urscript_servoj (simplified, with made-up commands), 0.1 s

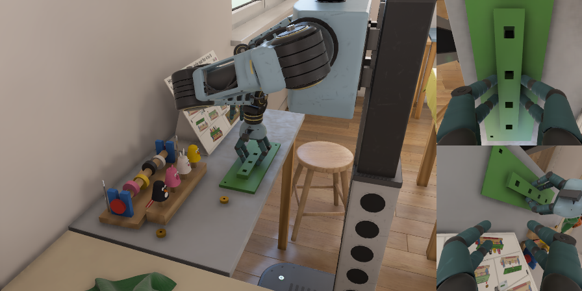R joints 81 79 -109 114 -66 54 87, 356 -232 114, -10 56 -83, -33 76 55, 57, tips 19 -36 131, 19 36 131, -19 36 131, -19 -37 131. L joints 70 -6 -113 95 -113 73 107, 256 -98 27, 0 0 -100, 100 -2 0, 31, tips 19 23 131, 19 -24 131, -19 -24 131, -19 24 131. Torso joints 725. Base. Camera -39 902 631, 34 -81 -47, -93 -37 -3
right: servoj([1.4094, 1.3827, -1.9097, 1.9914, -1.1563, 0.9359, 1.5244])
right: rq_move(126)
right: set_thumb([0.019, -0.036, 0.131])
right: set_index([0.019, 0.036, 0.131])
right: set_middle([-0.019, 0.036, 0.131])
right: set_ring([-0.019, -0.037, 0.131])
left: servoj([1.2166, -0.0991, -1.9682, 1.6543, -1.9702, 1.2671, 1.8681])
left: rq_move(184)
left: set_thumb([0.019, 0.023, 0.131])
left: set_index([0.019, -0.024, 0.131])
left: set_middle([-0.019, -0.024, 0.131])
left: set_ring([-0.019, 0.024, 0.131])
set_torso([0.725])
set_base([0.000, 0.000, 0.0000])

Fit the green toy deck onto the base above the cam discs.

right: servoj([1.5735, 1.2273, -1.9885, 2.1202, -1.6341, 1.0897, 2.0156])
right: set_thumb([0.019, -0.037, 0.131])
right: set_middle([-0.019, 0.035, 0.131])
left: servoj([1.2187, -0.0975, -1.9664, 1.6580, -1.9703, 1.2679, 1.8694])
left: rq_move(224)
left: set_thumb([0.019, -0.008, 0.114])
left: set_index([0.019, 0.023, 0.100])
left: set_middle([-0.019, 0.022, 0.100])
left: set_ring([-0.019, -0.022, 0.100])
set_base([0.000, 0.000, -0.0005])
